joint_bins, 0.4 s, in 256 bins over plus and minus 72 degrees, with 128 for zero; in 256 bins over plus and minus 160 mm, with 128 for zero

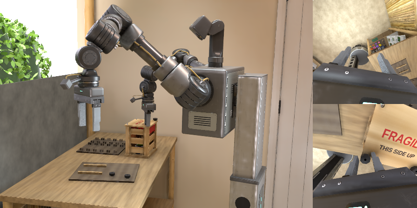R joints 112 35 -120 111 -68 10 124, 501 -265 204, 1 0 -100, 63 -78 0, 38. L joints 133 12 86 112 65 36 19, 280 611 382, -1 0 -100, 89 -46 -1, 80. Torso joints 776. Base. Camera -362 1524 618, 41 -90 -15, -91 -41 2

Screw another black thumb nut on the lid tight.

132 126 121 128 134 130 44 88 128 128 128 128 128 128 128 185 128 128 128 128
